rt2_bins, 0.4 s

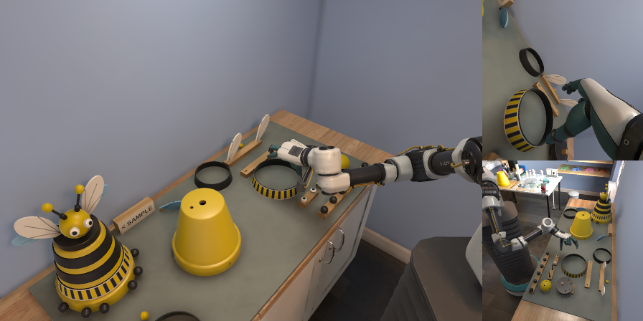R 391 -539 157, 2 -55 -84, 82 -47 33, 96, tips 15 -11 123, 24 105 124, 6 106 125, -10 40 66, -21 39 60. Base. Camera 523 390 928, 1 -77 -63, -100 -1 -1

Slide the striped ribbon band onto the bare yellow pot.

0 120 131 116 135 129 123 55 128 142 129 129 116 129 128 119 128 128 128 128 128 128 128 128 128 128
